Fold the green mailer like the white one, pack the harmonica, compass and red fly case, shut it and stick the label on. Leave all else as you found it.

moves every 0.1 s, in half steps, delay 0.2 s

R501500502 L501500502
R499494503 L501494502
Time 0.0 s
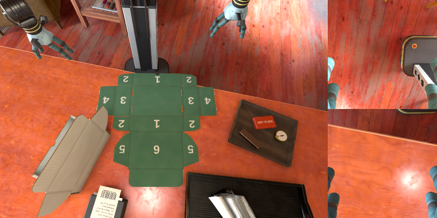C568 R380659381500600500600500498112t519434631i519566631m481566631r481434631e340614445 L572644402500600500400500502112t519566631i519434631m481434631r481566631e575564475

R499482503e500484500 L499484503e500484500
R499466503e500468500 L499466503e500466500
R501450502e499452498 L499450503e500452500
R501436502e501448497 L501436502e499448503
R501440502e501448497 L501440502e501448502
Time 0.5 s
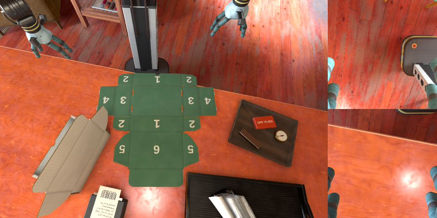C568 R380656381500600500600500498112t519434631i519566631m481566631r481434631e340612445 L572641402500600500400500502112t519566631i519434631m481434631r481566631e575562475

R501442502e501448497 L501442502e500448500
R501448502e500448500 L499448503e502448499
R501448502e500448500 L499448503e500446500
R499448503e500448500 L499448503e500448500
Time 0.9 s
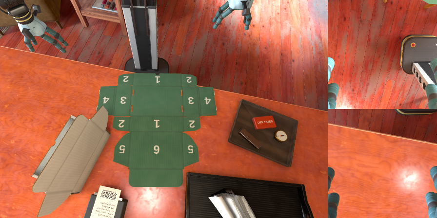C568 R380646381500600500600500498112t519434631i519566631m481566631r481434631e340603444 L572631402500600500400500502112t519566631i519434631m481434631r481566631e575553475

R499448503e500450500 L501448502e500450500
R499450503e500452500 L501450502e502452499
R501456502e500452500 L501456502e503450497
R501470502e500458500 L501468502e503456495
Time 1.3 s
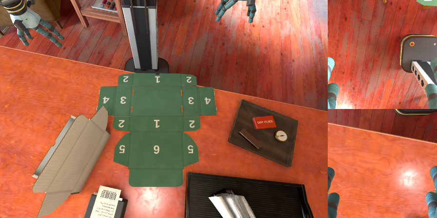C568 R380637381500600500600500498112t519434631i519566631m481566631r481434631e340594444 L571622402500600500400500502112t519566631i519434631m481434631r481566631e575544475

R501484502
hold
hold
hold
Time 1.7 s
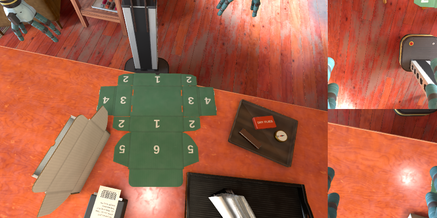C568 R380632381500600500600500498112t519434631i519566631m481566631r481434631e340587444 L572617402500600500400500502112t519566631i519434631m481434631r481566631e575536475

L499498503
L489504497495498506500
L472514485490492516500
L450524467484486530500e519522492
L428532449476478545500e525530486
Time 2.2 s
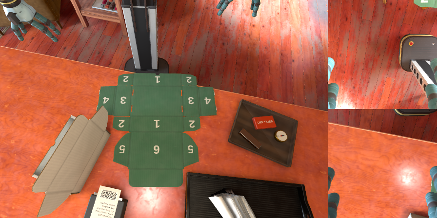C568 R380631381500600500600500498112t519434631i519566631m481566631r481434631e340586444 L571617402498600499400498502112t519566631i519434631m481434631r481566631e576537475

L406532433470468559500e530540482
L390528415466454573500e536552481
L383518400466440586500e541568477
L388508388469424595500e542580472
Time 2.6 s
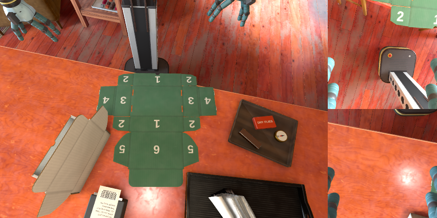C568 R380631381500600500600500498112t519434631i519566631m481566631r481434631e340586444 L557622392473595484405471490112t519566631i519434631m481434631r481566631e581543472

L406504378477408603500e542592466
L433510376489392606500e536600462
L465530381506380607500
L493566402523370602500
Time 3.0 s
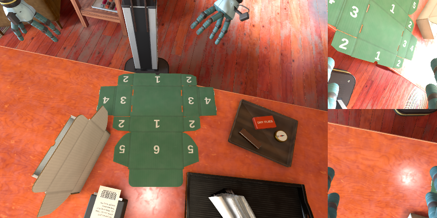C568 R380631381500600500600500498112t519434631i519566631m481566631r481434631e340586445 L538623372443565451446425463112t519566631i519434631m481434631r481566631e588557466

L510612432542364596500
L512650465561362588500
L496660480572364584500e488642433
L466642483575372581500e468646416
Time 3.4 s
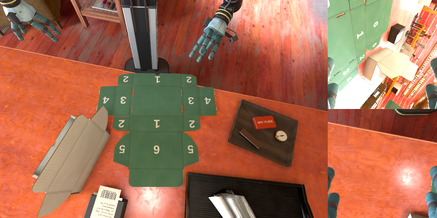C568 R381631381500600500600500498112t519434631i519566631m481566631r481434631e340587445 L537635355461545420532425442112t519566631i519434631m481434631r481566631e591578458

L425610481576384575500e447638395
L386580491575400567500e426622383
L359554512576416556500e412598379
L342532536576432543500e401578382
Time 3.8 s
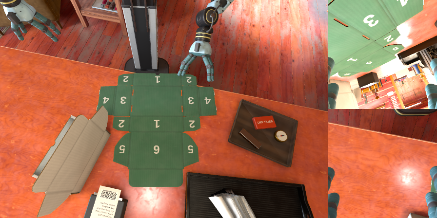C568 R381631381500600500600500498112t519434631i519566631m481566631r481434631e340586445 L532658351492568427593478469112t519566631i519434631m481434631r481566631e584601443

L340510558574448529500e397556390
L348488572570462518500e393538399
L365472577563474508500e397522410
L386464577554484500500e406512426
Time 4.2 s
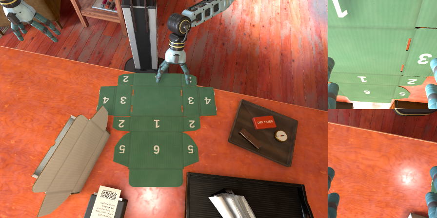C568 R380631380500600500600500498112t519434631i519566631m481566631r481434631e339586445 L509664355495590456600507503112t519566631i519434631m481434631r481566631e572611428

L411460570544490495500e417504440
L435462560536496493500e431498454
L455468545525498494500
L473480529515500495500
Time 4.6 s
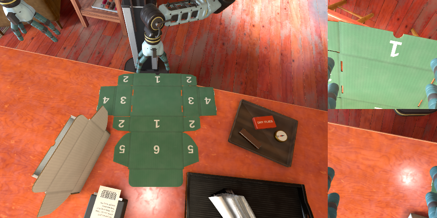C568 R380631381500600500600500498112t519434631i519566631m481566631r481434631e339586445 L488660369497599488598506518112t519566631i519434631m481434631r481566631e556614415

hold
L498496507504500499500
hold
hold
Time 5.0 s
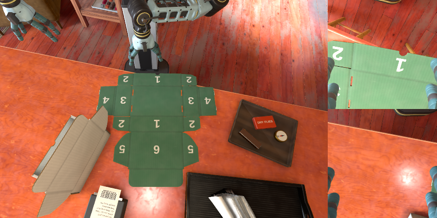C568 R380631381500600500600500498112t519434631i519566631m481566631r481434631e339586445 L482656375500600499598500519112t519566631i519434631m481434631r481566631e549613411

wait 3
L503498503
hold
hold
L503500503
hold
hold
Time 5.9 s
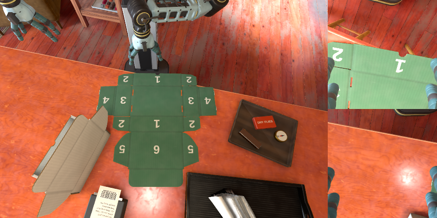C568 R380631381500600500600500498112t519434631i519566631m481566631r481434631e339586445 L482655375500600500598500519112t519566631i519434631m481434631r481566631e549613411

R505502503500496500500
R518514503501480502500
R541536504500450506500
R574562509501414510500e526550456
R607584515500378513500e538570446
R635594525499352511500e550590445
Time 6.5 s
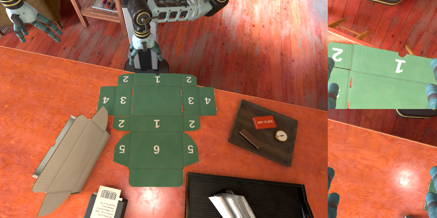C568 R382634381499600500600501509112t519434631i519566631m481566631r481434631e340587443 L482655375500600500598500519112t519566631i519434631m481434631r481566631e549613411

R656590538496338508500e560598450
R663578548492338502500e567600460
R659558553489350497500e567592473
R637540552488376495500e560580486
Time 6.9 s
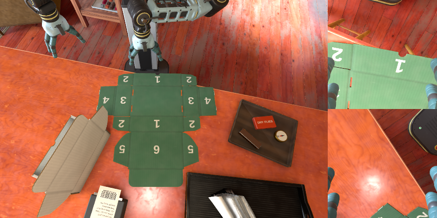C568 R406651384493600496553507584112t519434631i519566631m481566631r481434631e351605432 L482655375500600500598500519112t519566631i519434631m481434631r481566631e549613411

R603522543490408495500e548560493
R563510527492446496500e529536499
Re513518502
R508500506
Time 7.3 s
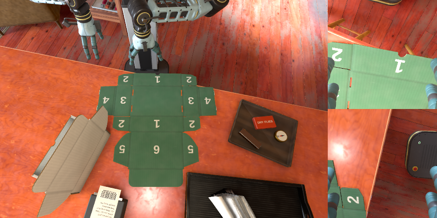C568 R427657391500599488492512599112t519434631i519566631m481566631r481434631e358615430 L482655375500600500598500519112t519566631i519434631m481434631r481566631e549613411

R501500504499498498500
L501498502
hold
R501498502
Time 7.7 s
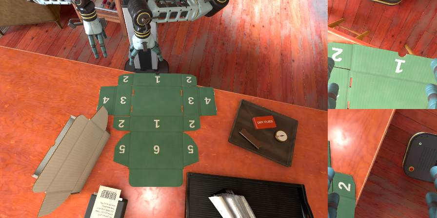C568 R430658393503599486481514597112t519434631i519566631m481566631r481434631e360617431 L482655375500600500598500519112t519566631i519434631m481434631r481566631e549613411

hold
hold
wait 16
B502505498
B505516493
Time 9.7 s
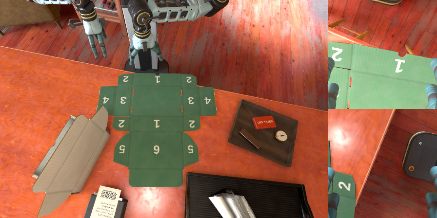C568 R430658393503599486481514597112t519434631i519566631m481566631r481434631e360617431 L482655375500600500598500519112t519566631i519434631m481434631r481566631e549613411

B509528488
B513539484
B516548480
B519555477
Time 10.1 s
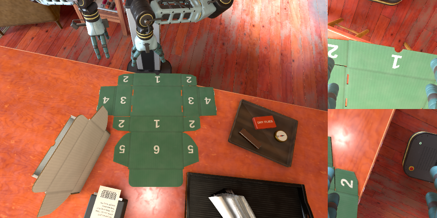C568 R435658391503599486483514598112t519434631i519566631m481566631r481434631e365617430 L487655372501600500599499517112t519566631i519434631m481434631r481566631e554613407

B520559475
B521561474
B521560474
B520556476
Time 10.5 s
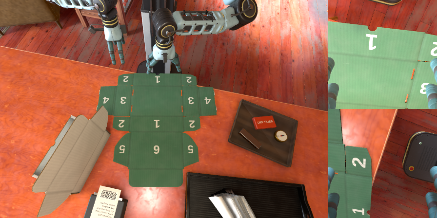C568 R456658383502599486491514599112t519434631i519566631m481566631r481434631e390617428 L506655360500600500600500509112t519566631i519434631m481434631r481566631e576613388

B517551479
B514543482
B511533486
B508522490
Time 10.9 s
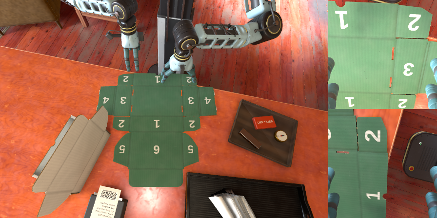C568 R471658375500599486497514599112t519434631i519566631m481566631r481434631e405617425 L519656349500600500600500503112t519566631i519434631m481434631r481566631e588613376

B503511495
hold
hold
hold
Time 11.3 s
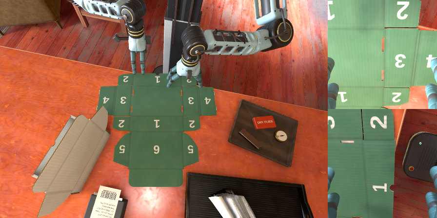C568 R476658373500599486500514599112t519434631i519566631m481566631r481434631e413617424 L524655345500600500600500500112t519566631i519434631m481434631r481566631e595613368

hold
hold
hold
hold
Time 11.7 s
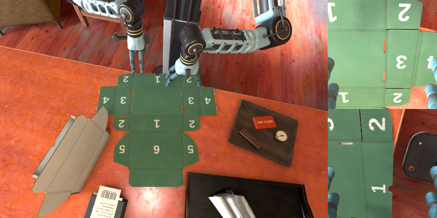C568 R475658373500599486500514599112t519434631i519566631m481566631r481434631e414617424 L523655346500600500600500501112t519566631i519434631m481434631r481566631e595613368

hold
R527508506498502501500t500503500i500497500m500497500r500503500 L491508484500528500500
R557518508498506501500t500512500i500488500m500488500r500512500 L482518464500556500500
R580526509498508501500t500512500 L477526446500578500500
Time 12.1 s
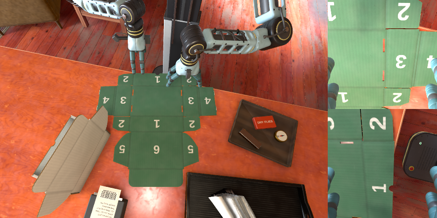C568 R476658373500599486500514599112t519434631i519566631m481566631r481434631e414617424 L523655346500600500600500500112t519566631i519434631m481434631r481566631e595613368

R586528509496508501500t500511500i500489500m500489500r500511500 L475528441500584500500
R587528511496508499500t500511499i500490499m500490499r500510499 L475528441500586500500
R586528513496508499500t500511496i500489498m500489498r500511498 L474526443498586501500
R586528513496510499500t500511490i500489493m500489493r500511493 L474526443498586501500
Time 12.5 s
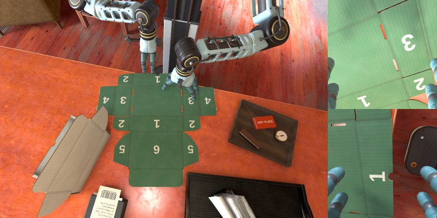C568 R490663374499599484504516599086t519450631i519552631m481552631r481448631e424624417 L519660335501600501588500452112t519566631i519434631m481434631r481566631e589610365

R586528513496508499500t500517482i500486486m500486486r500514486 L474526443498586501500
R588528513496508499500t500515485i500484483m500484483r500516483 L473526441498586501500
R587528511496508499500t500511489i500487486m500487486r500513486 L474528443498586501500
R585528511496508499500t500504496i500490490m500490490r500510490 L472528444499586503500
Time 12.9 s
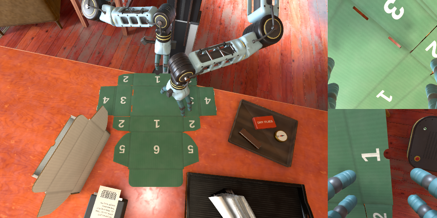C568 R505668376498598482510518598049t519470615i519535620m481535620r481465620e436629413 L514665325501600501554500416112t519566631i519434631m481434631r481566631e581607363

R586528513496508499500t500502497i500497496m500497496r500503496 L475534447499582503500
R586528513496508499500t500502498i500498497m500498497r500502497 L481558458498562501500
R581528513496508499500t500500499i500500499m500500499r500500499 L488580474498540501500
R557524508t500504498i500492496m500493496r500507496 L495578489498520501500
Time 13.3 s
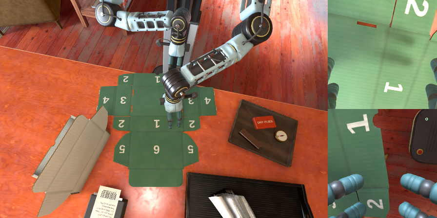C568 R519673377497598480514520597036t519475610i519526611m481526611r481474611e449632410 L510672316500600501510501400112t519566631i519434631m481434631r481566631e569605363

R529522506t500501500i500498499m500498499r500502499 L497558499
R509520503t500505498i500494497m500494497r500506497e507508510 L501538502
R501518504t500499500i500502500m500502500r500498500 L499530503
R499512503
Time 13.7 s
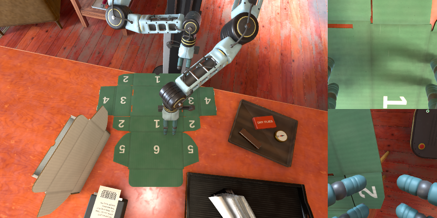C568 R527677378496598479517521596030t519477609i519522609m481523609r481477609e456633410 L509682314500600501501501400112t519566631i519434631m481434631r481566631e563608365

Ri500503501m500503501r500497501 L501514504
L501514502500500500500
hold
hold
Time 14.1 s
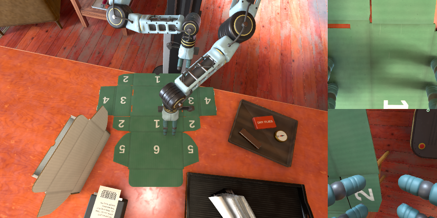C568 R527679379496598479517521596032t519476609i519524609m481524609r481476609e456634411 L509684314500600500501500400112t519566631i519433631m481433631r481567631e561608366

R500500500 Li500502501m500502501
L504514505500502500500
L509512510500506500500
L515512514500510500500
L520512517499512498500i500502501r500499501
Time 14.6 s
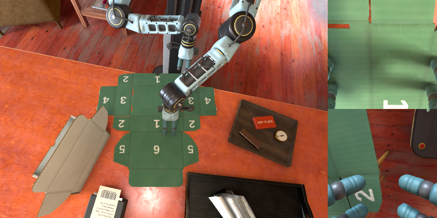C568 R527679378497598479517521596032t519476609i519524609m481524609r481476609e456634411 L509684314500600500500500400112t519566631i519433631m481434631r481567631e562608366

L522512518499514498500r500498501
L525512520499514498500t500498501
L525512520500516500500r500497501
L524510518499516498500r500496501
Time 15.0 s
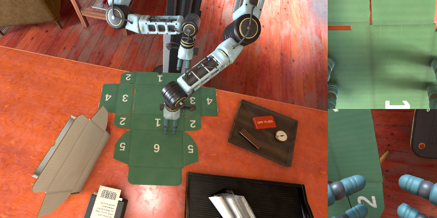C568 R526679378497598479517521596032t519476609i519524609m481524609r481476609e456634411 L511684316500600500495500400112t519567631i519434631m481434631r481568631e567609365

L522510518499514498500i500502501
L522510518499514498500t499497501
L519510515500512500500r500496502
L514510512i500503501r500495502
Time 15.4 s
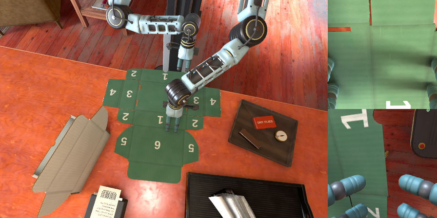C568 R526679378497598479517521596032t519476609i519524609m481524609r481476609e456634411 L514684318500600500487500401112t519567631i519433631m481434631r481567630e572610365

Lt500497501
hold
Lt500496502r500495502
L506510505
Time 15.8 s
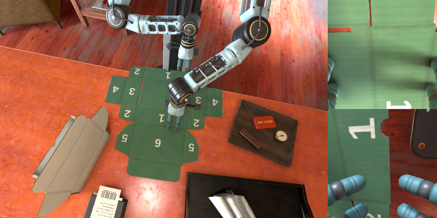C568 R526679378497598479517521596032t519476609i519524609m481524609r481476609e456634411 L516684319500600500483500401112t518567631i519434631m481434631r481567631e575611365

L506510505499502498500
L508510506499506498500r500495502
L511510507499512498500t500496501i500503501r500494502
L511510507
Lt500496501
L508510506r500495502
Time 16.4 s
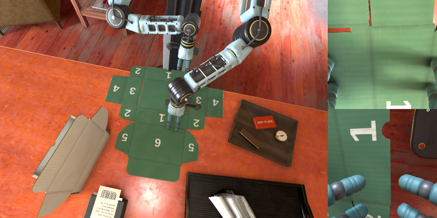C568 R526679378497598479517521596032t519476609i519524609m481524609r481476609e456634411 L516684320500600500480500402112t518566631i519433631m481434631r481566631e576611365

hold
hold
Li500504502m500502501
R500506500494500502500 L503514503
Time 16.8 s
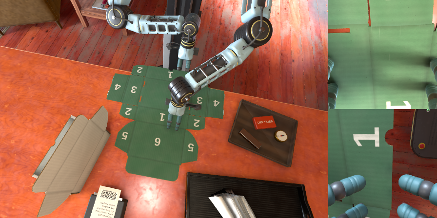C568 R526679378497598479517521596032t519476609i519524609m481524609r481476609e456634411 L517684320500600500479500402112t518566631i519433631m481433631r481566631e576611365

R498518501480500504500 L501524504500500500500
R496528501468500506500 L501528504i500505502m500503501
R494534502462500505500
R493540498462498505500
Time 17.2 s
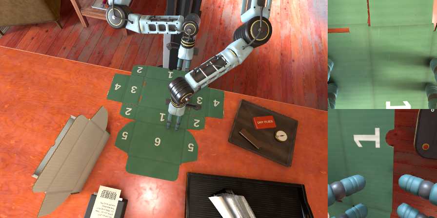C568 R526680378495596473516527595032t519476609i519524609m481524609r481476609e456634411 L516684320500600500479500402112t519566631i519433631m481433631r481566631e576611365

R494550495462498505500 Li500506502
R495546483470498505500
R494530466482500503500 Lm500504501
R493506458498500501500 Lm500504502r500494503
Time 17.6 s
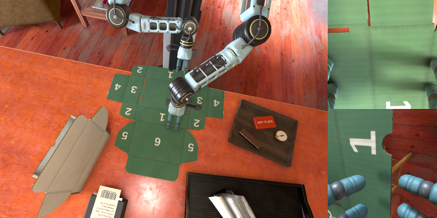C568 R525689377492587451514550585032t519476609i519524609m481524609r481476609e454636414 L516684320500600500479500402112t519566631i519433631m481433630r481566631e575611365

R495484464511500496500 Lt500497502i500507503m500505502
R495466476524500495500
R498452486534500494500 Lr500494502
R496444480534500494500
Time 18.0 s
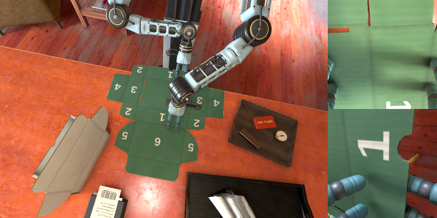C568 R524689372492587452514549586033t519476609i519525609m481525609r481476609e454635413 L516684320500600499479499402112t519566631i519433631m481433630r481566631e575611365

R494438468530500495500 Li500508502m500505502
R492440454i500498499m500498499
R491446442500500500500 Li500508503
R489458436486500502500i500497498m500497498 Lt500496501m500505503
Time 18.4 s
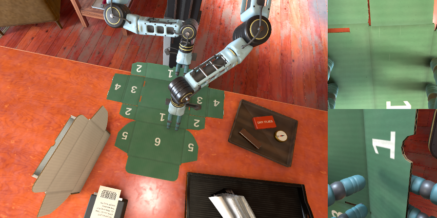C568 R524679368495595468516532593034t519476609i519526610m481526610r481476609e454632408 L516684320500600500479500402112t519566631i519433630m481433631r481566631e575611365

R488472433474500504500 Lr500493502
R488486433470500505500 Li500508503m500506503
R488500435468500506500i500497498m500497498
R490512440472500504500
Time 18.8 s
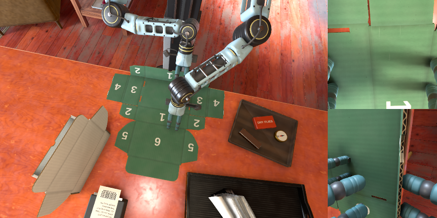C568 R522673358493590458515543589033t519476609i519525609m481525609r481476609e453628404 L516684320500600500479500402112t519566631i519433631m481433631r481566631e575611365

R490522447476500503500i500497499m500497499 Li500509503
R492522461482500503500 Lm500507502
R494516475m500498500
hold
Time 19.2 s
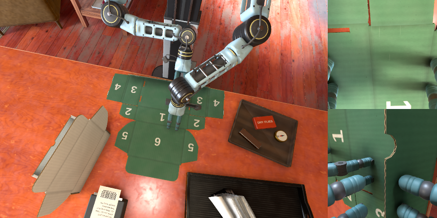C568 R521675349491583445514556582032t519476609i519524608m481523608r481476609e453628403 L516684320500600500479500402112t519566631i519434631m481433631r481566631e575611365

hold
Ri500500501m500500501 Lr500493503
hold
R499502498
R501494510506500498500i500501501m500500501 Lr500492503
